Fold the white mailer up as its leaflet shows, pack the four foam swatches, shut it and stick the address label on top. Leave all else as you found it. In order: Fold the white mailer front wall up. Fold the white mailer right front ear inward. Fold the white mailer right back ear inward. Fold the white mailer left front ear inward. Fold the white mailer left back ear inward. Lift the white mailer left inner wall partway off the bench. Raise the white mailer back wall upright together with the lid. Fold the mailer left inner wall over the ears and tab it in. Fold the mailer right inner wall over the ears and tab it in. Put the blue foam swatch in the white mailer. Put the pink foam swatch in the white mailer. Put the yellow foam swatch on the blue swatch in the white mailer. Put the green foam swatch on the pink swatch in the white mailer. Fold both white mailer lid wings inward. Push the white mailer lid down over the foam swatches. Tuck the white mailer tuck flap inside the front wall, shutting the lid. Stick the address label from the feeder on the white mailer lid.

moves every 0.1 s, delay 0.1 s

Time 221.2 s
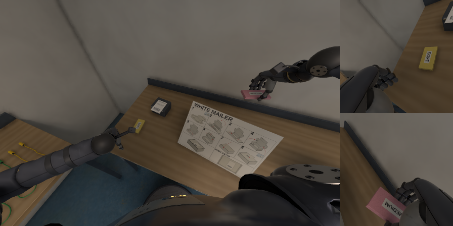C551 R596585346500600501498499600049t515513625i521579625m504577626r487576622l473575609e629521249 L431642316500600500551500414070t515496625i521410626m504410625r488410622l473408608e374590253 E488552

hold
hold
hold
hold
L505507522500490500500
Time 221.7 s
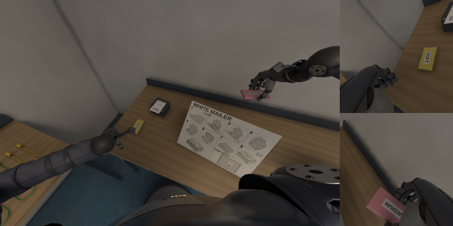C551 R596585346501600500498500600049t515513625i521579625m504577626r487576622l473575609e630521249 L431642315500600500551500414070t515496625i521410626m504410625r488410622l473408608e374590252 E488552

L510514545500480500500
L513517555500476500500
L513517555500475500500e547518545
L513517554500475500500e550512544
L512516553501475500500e554507542
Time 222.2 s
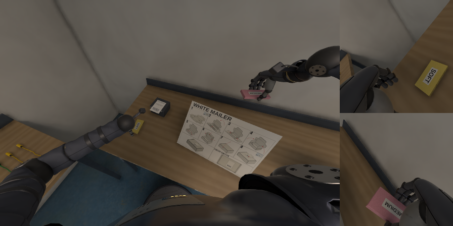C551 R596585346501600500498500600049t515513625i521579625m504577626r487576622l473575609e630521249 L437649339500600499579499439071t515496625i521410626m504410625r488410622l473408608e391599269 E488552

L511515551501476501500
L511515549501478501500
L508510533501485500500
L503503513
hold
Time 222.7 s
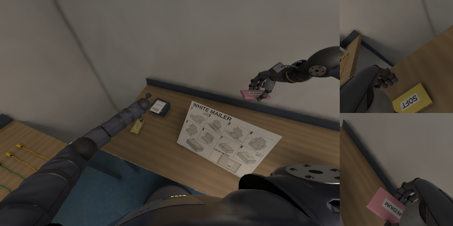C551 R596585346500600500498500600049t515513625i521579625m504577626r487576622l473575609e629521249 L442657361500600499596500471071t515496625i521410626m504410625r488410622l473408608e419600288 E488552

hold
hold
hold
L502501501
L502500501
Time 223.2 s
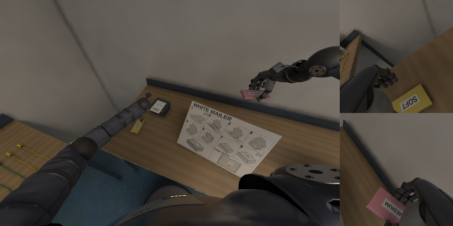C551 R596585346501600500498500600049t515513625i521579625m504577626r487576622l473575609e630521249 L442657361500600500596500471071t515496625i521410626m504410625r488410622l473408608e419600288 E488552

hold
hold
hold
hold
L500519499t500502500r500501500l500501500
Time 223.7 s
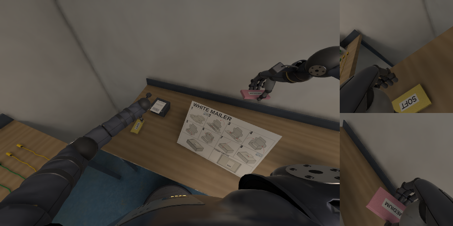C551 R596585346501600500498500600049t515513625i521579625m504577626r487576622l473575609e630521249 L442656362500600500596500471071t515496625i521410626m504410625r488410622l473408608e420600288 E488552

L499535498t500497500i500502500m500501500
L499534498499500501500t500500499i500501500
L500522500t500499500
L500518500t500495500i500504500m500503500
L500516499t500499500i501500500m500500499l500502501
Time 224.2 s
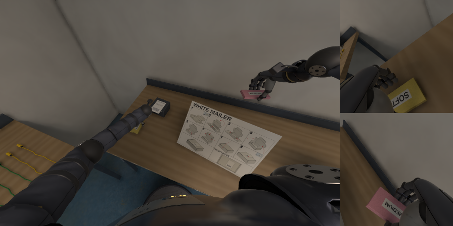C551 R596585346501600500498500600049t515513625i521579625m504577626r487576622l473575609e630521249 L442671361499600499596500470067t515495625i521412626m504411625r488411622l473409608e425604287 E488552

L500509499t500501500i500499500m500499500
Lm500499500
L500500500l500499500
Lt500497500i500504500m500504500r500503500l500504500
Lt500490500i500511500m500511500r500511500l500505500
Ll500509500
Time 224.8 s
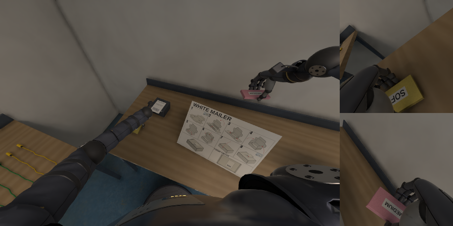C551 R596585346501600500498500600049t515513625i521579625m504577626r487576622l473575609e630521249 L442673361499600499596501471065t515494625i521414626m504413625r488412622l473413610e426605287 E488552

Lt500492500i500504500m500505500r500505500
Lt500501500r500505500l499505498
Lt500496500i500502500
Lt500492499i500505499m500502499r500502499l500502500
Lt500489499i500506499m500503499r500502499
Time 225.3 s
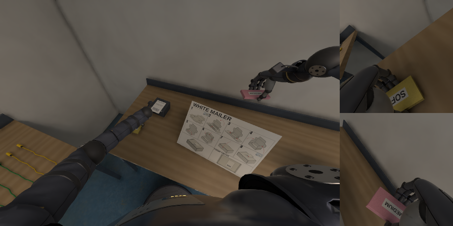C551 R596585346501600500498500600049t515513625i521579625m504577626r487576622l473575609e630521249 L442673361499600499596500471053t515489625i521421626m504420625r488422622l472422609e426605287 E488552

L500498500
L500484500t500489499i500507500m500505500l500503500e490495502
L499469500t500489499i500508500l500504500e484491504
L499461500e484490503
L500464500t500492499i500505499l500502500e488490503
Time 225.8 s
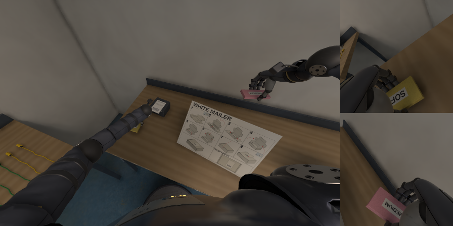C551 R596585346501600500498500600049t515513625i521579625m504577626r487576622l473575609e630521249 L442666361499600500596501471048t515486625i521423626m504423625r488423621l472425609e423602287 E488552

L500477500t500495499i500503499m500502499
Lt500497500m500501500
Lt500498500i500501500
Lt500499500
L500497499500501500500t501500500
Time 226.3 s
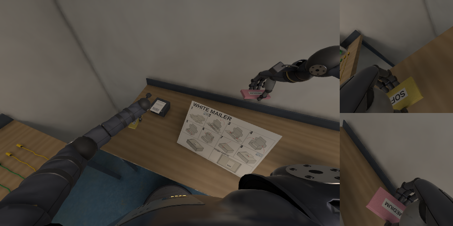C551 R596585346501600500498500600049t515513625i521579625m504577626r487576622l473575609e630521249 L442656361499600499596501471046t515486624i521424625m504424625r488424621l472427609e419600288 E488552

L499480493500505500500i500501500
L497465486500510500500
L494470475500517499500
L491484466500523499500
L490494461500526500500t499500500m500499500e452496467
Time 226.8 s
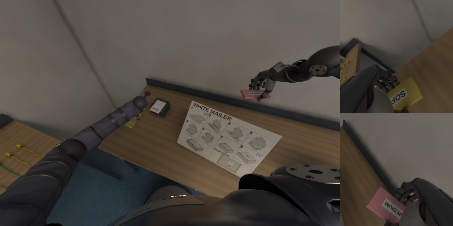C551 R596585346500600500498500600049t515513625i521579625m504577626r487576622l473575609e629521249 L440645353500600500588500453047t516487624i521424625m504424625r488424621l472427609e403599281 E488552

L491498460500527500500e454492466
L492499461499527500500i499500500
L492499461499527500500i499500500
L492498462500526500500i501500500
L491497462500526499500i501500500
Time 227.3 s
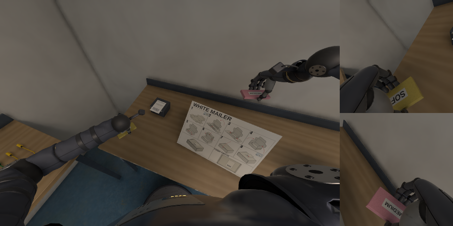C551 R596585346500600500498500600049t515513625i521579625m504577626r487576622l473575609e630521249 L435644332499600500554501416048t515487624i520424625m504423625r488424621l472427609e381593262 E488552

L491498461499527499500
L492498464499525500500m500501500
L495499478500515500500
L499500492t500499500i500501500
Le498496501
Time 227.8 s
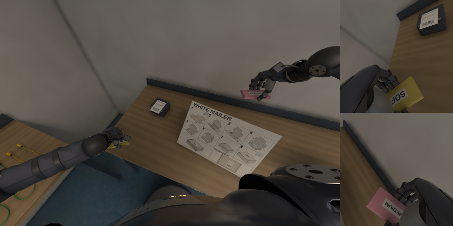C551 R596585346501600501498499600049t515513625i521579625m504577626r487576622l473575609e630521250 L431643316499600501519501402048t515487624i521424625m504424625r488424621l472427609e370584247 E488552

L500500502
hold
hold
B500500505
B500500515
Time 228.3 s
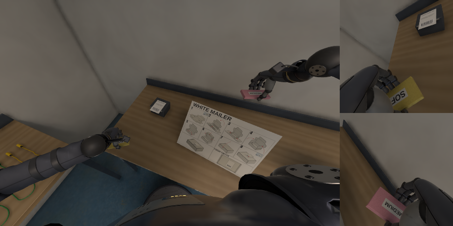C551 R596585346501600500498500600049t515513625i521579625m504577626r487576622l473575609e630521250 L431643316500600500519500402048t515487624i521424626m504424625r488424621l472427609e369584247 E488552

L500500500 B500500527
R498500501 B500500538
L498500499 B500500548
B500500556
R499499500 Lt500499500 B500500563
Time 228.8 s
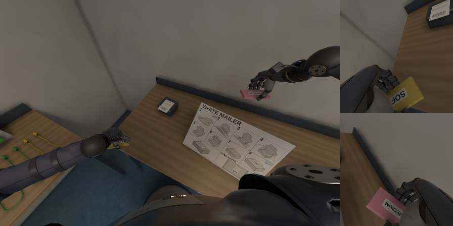C551 R596585346500600500498500600049t515513625i521579625m504577626r487576622l473575609e629521252 L431643316499600500519500402048t515487624i521424626m504424625r488424621l472427609e368583243 E488552

B500500570
R499500500 B500500575
R499500500 B500500578
B500500579
L499500499 B500500580
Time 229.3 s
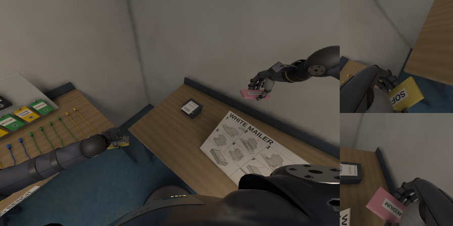C551 R595585346501600500498500600049t515513625i521579625m504577626r487576622l473575609e630521250 L431643316500600500519500402049t515487624i521424626m504424625r488424621l472427609e369583246 E488552

B500500579
R500500500 B500500576
B500500571
B500500565
B500500558
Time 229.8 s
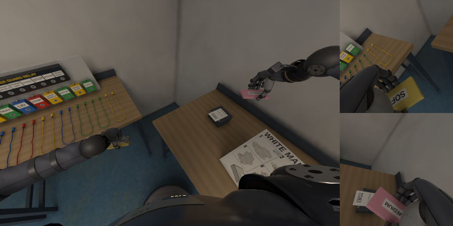C551 R595585346501600500498500600049t515513625i521579625m504577626r487576622l473575609e630522250 L431643316500600500519500402049t515488624i521424626m504424625r488424621l472427609e369583246 E488552

R501500499 L501500500 B500500550
B500500541
R501499499 B500500530
B500500519
R501500499 L501500501 B500500508
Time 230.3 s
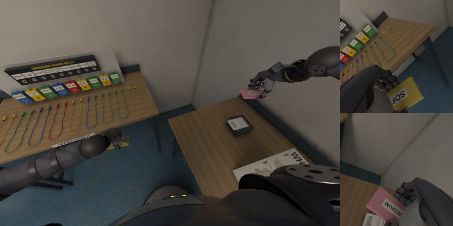C551 R596585346501600500498500600049t515513625i521579625m504577626r487576622l473575609e630521250 L431643316500600500519500402049t515488624i521424626m504424625r488424621l472427609e369583246 E488552

R502500499 B497500501
B492500499
L501499499 B486500499
B480500500
R500499497 B474500500
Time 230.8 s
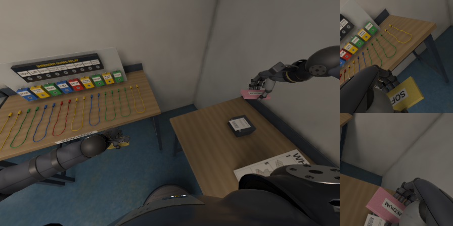C551 R596585346501600500498500600049t515513625i521579625m504577626r487576622l473575609e630521249 L431643316499600500519500402049t515488624i521424626m504424625r488424621l472427609e369584246 E488552

B468500500
B463500500
B458500500
B453500500
B448500500
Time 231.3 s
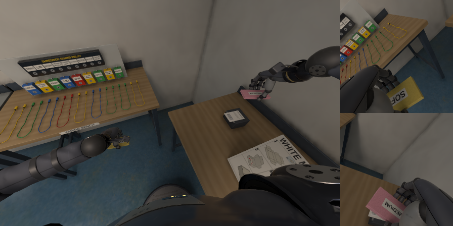C551 R596585346501600500498500600049t515513625i521579625m504577626r487576622l473575609e630521249 L432643316500600500519500402049t515488624i521424626m504424625r488424621l472427609e369584246 E488552

B444500500
B440500500
B437500500
B434500500
B431500500
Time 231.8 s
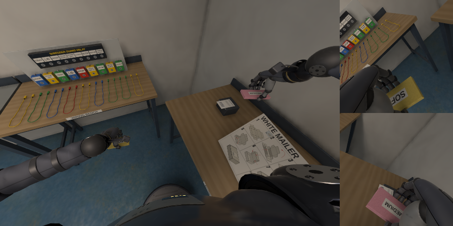C551 R596585346501600500498500600049t515513625i521579625m504577626r487576622l473575609e630521246 L432643316500600500519500402049t515488624i521424626m504424625r488424621l472427609e370584243 E488552

B429500500
B427500500
B426500500
B426500500
B426500500
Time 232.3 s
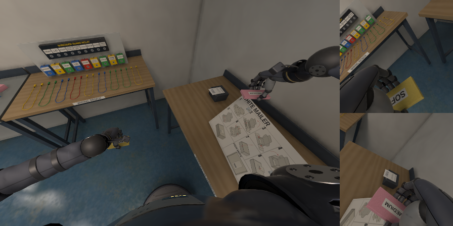C551 R596585346501600500498500600049t515513625i521579625m504577626r487576622l473575609e630521246 L431643316500600500519500402049t515488624i521424626m504424625r488424621l472427609e370584243 E488552

B426500500
B427500500
B428500500
B430500500
B433500500
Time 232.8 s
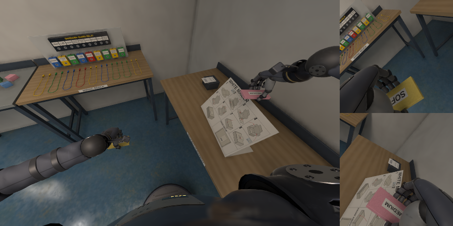C551 R596585346501600500498500600049t515513625i521579625m504577626r487576622l473575609e630521250 L431643316500600500519500402049t515488624i521424626m504424625r488424621l472427609e369584247 E488552

B436500500
B439500499
B443500499
B447500500
B451500500
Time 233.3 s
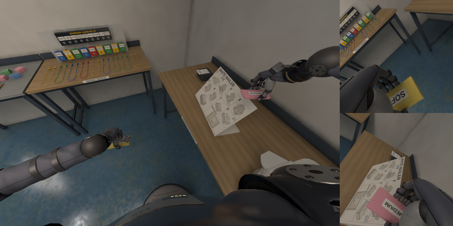C551 R596585346501600501498499600049t515513625i521579625m504577626r487576622l473575609e630521247 L431643316499600500519500402049t515488624i521424626m504424625r488424621l472427609e370584245 E488552

B456500500
B461500500
B467500500
B472500500
B478500500
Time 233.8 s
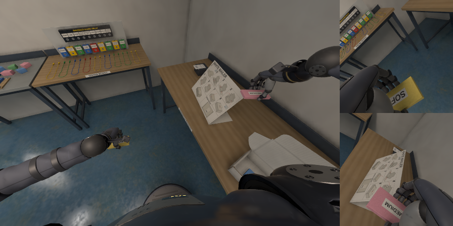C551 R596585346501600501498499600049t515513625i521579625m504577626r487576622l473575609e630521250 L431643316499600500519501402049t515488624i521424626m504424625r488424621l472427609e369584247 E488552

B484500500
B490500500
hold
B500500496
B501500489
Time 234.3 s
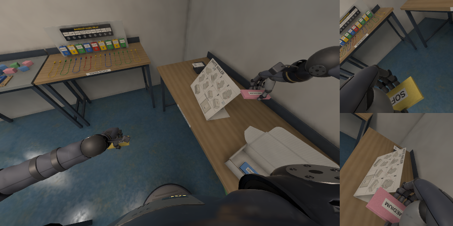C551 R596585346501600501498499600049t515513625i521579625m504577626r487576622l473575609e630521250 L431643316499600500519501402049t515488624i521424626m504424625r488424621l472427609e369584248 E488552

B500500480
B500500472
L501499499500501500500 B500500465
R502500499 L501499500 B500500458
R501500500 B500500451
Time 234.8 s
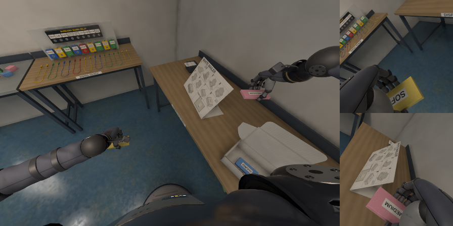C551 R596585346501600500498500600049t515513625i521579625m504577626r487576622l473575609e630521250 L432643316500600500519500402049t515488624i521424626m504424625r488424621l472427609e369584247 E488552

B500500444
R500500499 L501500500 B500500439
B500500434
R501500499 B500500429
B500500425
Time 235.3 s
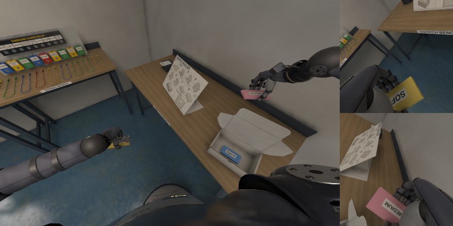C551 R596585345501600500498500600049t515513625i521579625m504577626r487576622l473575609e630521249 L432643316500600500518500402049t515488624i521424626m504424625r488424621l472427609e369584247 E488552

B500500422
L500500500 B500500419
B500500417
B500500416
B500500415
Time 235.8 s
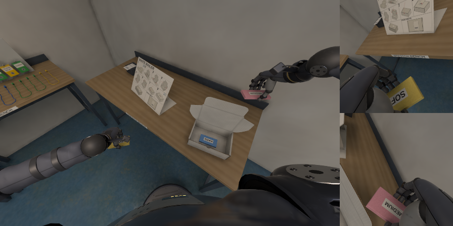C551 R596585345501600500498500600049t515513625i521579625m504577626r487576622l473575609e630521249 L432643316500600500518500402049t515488624i521424626m504424625r488424621l472427609e369584247 E488552

B500500416
B500500417
B500500420
B500500422
B500500426
